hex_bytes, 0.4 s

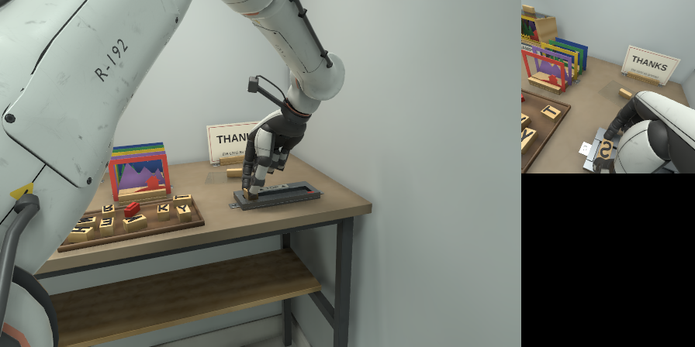R -34 283 778, -32 92 -21, -29 11 95, 20, tips 22 38 177, 22 95 178, 9 63 90, -14 61 80, -31 59 73. Camera 1125, -1 31 95, 100 4 0

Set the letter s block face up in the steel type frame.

81C7CD8406A981B785F737F87C88057F88297FF800800800800800800800800800
